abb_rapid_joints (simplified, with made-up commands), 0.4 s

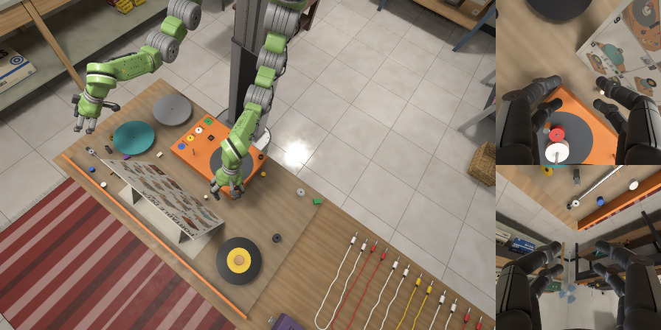R joints -12 46 19 52 117 113 96, 760 -163 254, 45 -35 -82, 62 79 0, 45, tips 18 -30 147, 18 31 147, -18 30 147, -18 -31 146. L joints 20 15 48 54 135 127 -111, 610 391 161, 24 9 -97, 69 -72 10, 46, tips 18 31 146, 18 -31 147, -18 -31 146, -18 31 146. Torso joints 786. Base. Camera 876 588 1114, -39 -20 -90, -61 78 10
T_ROB_R: MoveAbsJ [-12.2,45.6,19.3,52.1,116.9,113.1,96.3], v10, fine, tool0;
T_ROB_R: g_MoveTo 45.2;
T_ROB_R: Set_thumb [18.4,-30.4,146.8];
T_ROB_R: Set_index [18.4,30.9,146.8];
T_ROB_R: Set_middle [-18.4,29.8,146.8];
T_ROB_R: Set_ring [-18.4,-30.6,146.3];
T_ROB_L: MoveAbsJ [20.1,14.5,47.8,54.2,134.8,127.3,-110.7], v10, fine, tool0;
T_ROB_L: g_MoveTo 46.0;
T_ROB_L: Set_thumb [18.4,31.0,146.4];
T_ROB_L: Set_index [18.4,-31.1,146.6];
T_ROB_L: Set_middle [-18.4,-31.2,146.4];
T_ROB_L: Set_ring [-18.4,30.6,146.2];
Set_torso [786.0];
Set_base [0.0,0.0,0.0];

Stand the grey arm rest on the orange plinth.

T_ROB_R: MoveAbsJ [-12.1,45.7,19.7,52.4,116.4,114.1,95.5], v150, fine, tool0;
T_ROB_R: g_MoveTo 45.0;
T_ROB_R: Set_thumb [18.4,-30.6,146.8];
T_ROB_R: Set_index [18.4,30.6,146.8];
T_ROB_R: Set_ring [-18.4,-30.7,146.2];
T_ROB_L: MoveAbsJ [20.2,14.9,48.0,54.3,134.1,128.3,-111.4], v150, fine, tool0;
T_ROB_L: g_MoveTo 46.4;
T_ROB_L: Set_thumb [18.4,31.1,145.8];
T_ROB_L: Set_index [18.4,-31.0,146.7];
T_ROB_L: Set_middle [-18.4,-31.5,146.5];
T_ROB_L: Set_ring [-18.4,30.9,146.3];
Set_torso [741.6];
Set_base [0.0,0.1,0.0];
